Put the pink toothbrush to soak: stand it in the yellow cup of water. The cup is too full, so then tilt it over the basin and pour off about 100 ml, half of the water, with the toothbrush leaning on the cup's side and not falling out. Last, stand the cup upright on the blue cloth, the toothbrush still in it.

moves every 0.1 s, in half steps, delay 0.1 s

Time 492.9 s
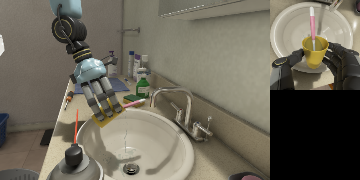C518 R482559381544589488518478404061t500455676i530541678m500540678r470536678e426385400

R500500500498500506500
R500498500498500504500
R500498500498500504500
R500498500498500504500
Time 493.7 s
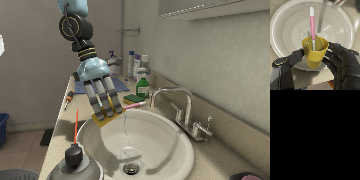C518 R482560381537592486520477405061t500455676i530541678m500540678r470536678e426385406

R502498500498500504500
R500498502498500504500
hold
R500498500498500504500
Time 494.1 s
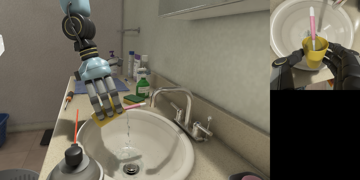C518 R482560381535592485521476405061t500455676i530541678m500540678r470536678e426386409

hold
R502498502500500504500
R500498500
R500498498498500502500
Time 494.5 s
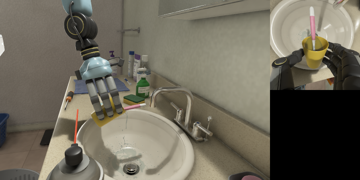C518 R482560381533593484521476405061t500455676i530541678m500540678r470536678e426386410

R500498500498500502500
R500498502498500504500
hold
R500498500500500502500
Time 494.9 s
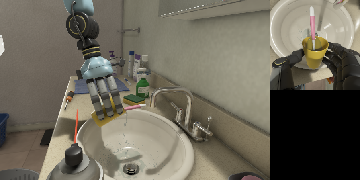C518 R482559381531594483522475406061t500455676i530541678m500540678r470536678e426386412

R500498500500500502500
R502496500500500504500
hold
R502498500498500502500
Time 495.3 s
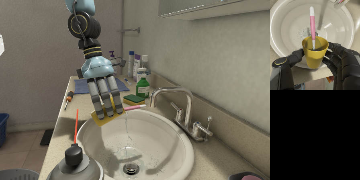C518 R482559381529594482522475406061t500455676i530541678m500540678r470536678e426386413

R498498500498500502500
R500498502498500504500
hold
hold
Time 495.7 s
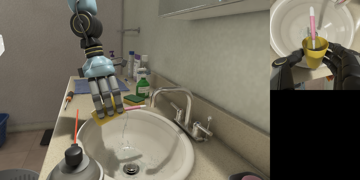C518 R482559381527594481523475406061t500455676i530541678m500540678r470536678e426386416

R500498500500500502500
hold
R500498502500500502500
hold
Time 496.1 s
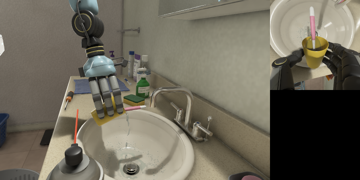C518 R482559381526595481523475406061t500455676i530541678m500540678r470536678e426386417

hold
hold
hold
hold
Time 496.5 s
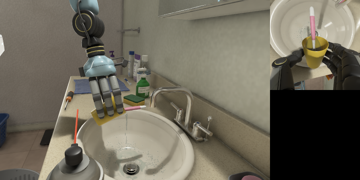C518 R482559381525595481523475406061t500455676i530541678m500540678r470536678e426386417

hold
hold
hold
hold
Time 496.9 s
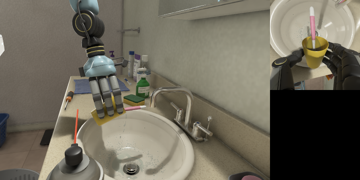C518 R482559381525595481523475406061t500455676i530541678m500540678r470536678e426386417

hold
hold
hold
hold
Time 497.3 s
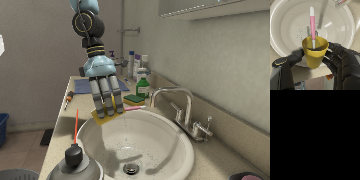C518 R482559381525595481523475406061t500455676i530541678m500540678r470536678e426386417

hold
hold
hold
hold
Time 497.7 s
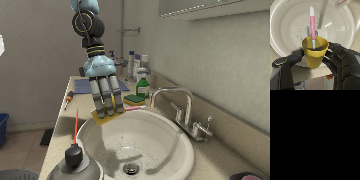C518 R482559381525595481523475406061t500455676i530541678m500540678r470536678e426386417

hold
hold
hold
hold
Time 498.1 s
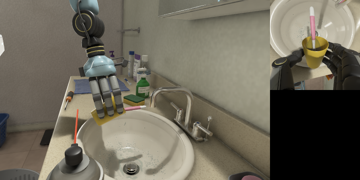C518 R482559381525595481523475406061t500455676i530541678m500540678r470536678e426386417

hold
hold
hold
hold
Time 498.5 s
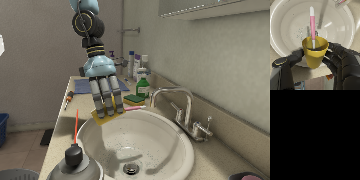C518 R482559381525595481523475406061t500455676i530541678m500540678r470536678e426386417

hold
hold
hold
hold
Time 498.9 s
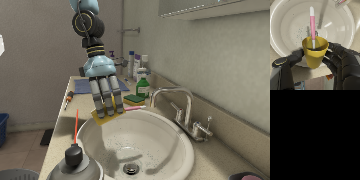C518 R482559381525595481523475406061t500455676i530541678m500540678r470536678e426386417

hold
hold
hold
hold
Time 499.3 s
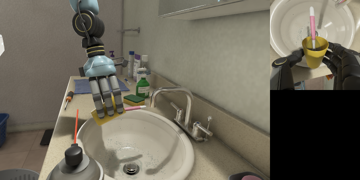C518 R482559381525595481523475406061t500455676i530541678m500540678r470536678e426386417

hold
hold
hold
hold
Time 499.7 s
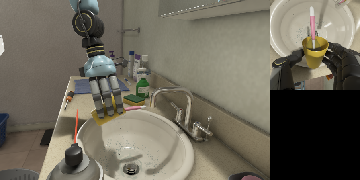C518 R482559381525595481523475406061t500455676i530541678m500540678r470536678e426386417

hold
hold
hold
hold
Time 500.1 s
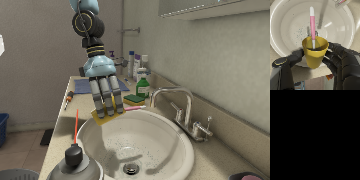C518 R482559381525595481523475406061t500455676i530541678m500540678r470536678e426386417

hold
hold
hold
hold
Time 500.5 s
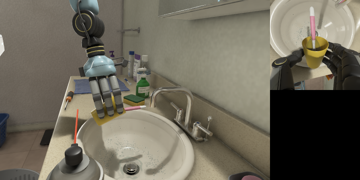C518 R482559381525595481523475406061t500455676i530541678m500540678r470536678e426386417

hold
hold
hold
hold
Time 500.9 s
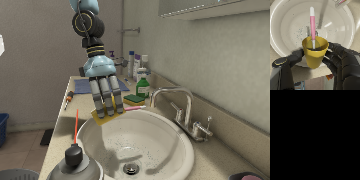C518 R482559381525595481523475406061t500455676i530541678m500540678r470536678e426386417

hold
hold
hold
hold
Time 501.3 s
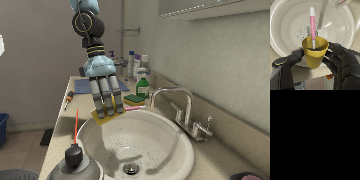C518 R482559381525595481523475406061t500455676i530541678m500540678r470536678e426386417

hold
hold
hold
hold
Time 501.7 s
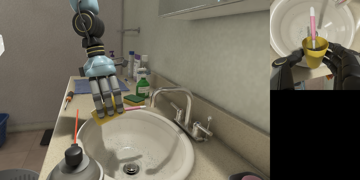C518 R482559381525595481523475406061t500455676i530541678m500540678r470536678e426386417

hold
hold
hold
hold
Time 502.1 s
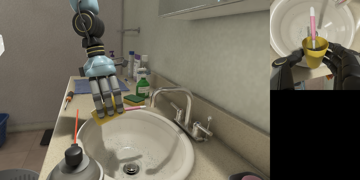C518 R482559381525595481523475406061t500455676i530541678m500540678r470536678e426386417

hold
hold
hold
hold
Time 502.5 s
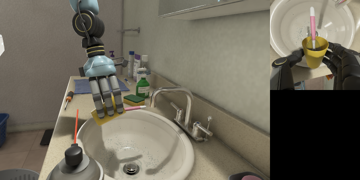C518 R482559381525595481523475406061t500455676i530541678m500540678r470536678e426386417

hold
hold
hold
hold
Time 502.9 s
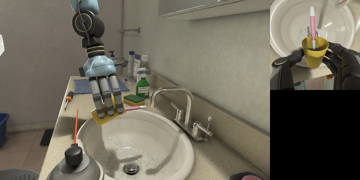C518 R482559381525595481523475406061t500455676i530541678m500540678r470536678e426386417

hold
hold
hold
hold
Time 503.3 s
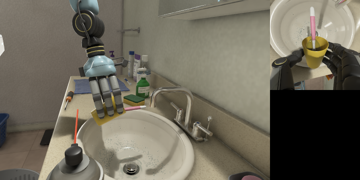C518 R482559381525595481523475406061t500455676i530541678m500540678r470536678e426386417

hold
hold
hold
hold
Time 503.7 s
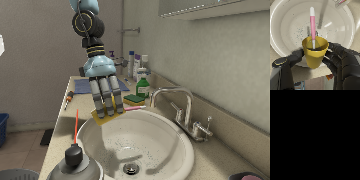C518 R482559381525595481523475406061t500455676i530541678m500540678r470536678e426386417

hold
hold
hold
hold
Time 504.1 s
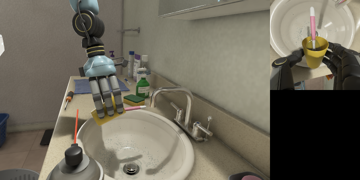C518 R482559381525595481523475406061t500455676i530541678m500540678r470536678e426386417

hold
hold
hold
hold
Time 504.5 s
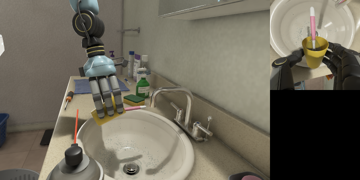C518 R482559381525595481523475406061t500455676i530541678m500540678r470536678e426386417

hold
hold
hold
hold
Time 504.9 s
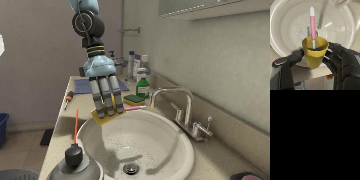C518 R482559381525595481523475406061t500455676i530541678m500540678r470536678e426386417

hold
hold
hold
hold
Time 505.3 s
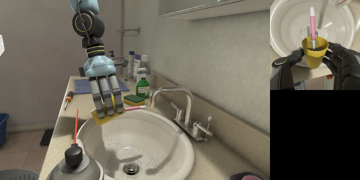C518 R482559381525595481523475406061t500455676i530541678m500540678r470536678e426386417

hold
hold
hold
hold
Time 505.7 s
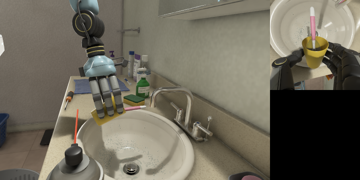C518 R482559381525595481523475406061t500455676i530541678m500540678r470536678e426386417

hold
hold
hold
hold
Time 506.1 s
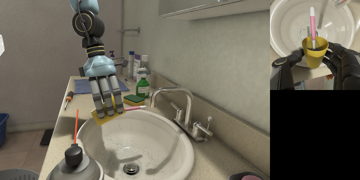C518 R482559381525595481523475406061t500455676i530541678m500540678r470536678e426386417

hold
hold
hold
hold
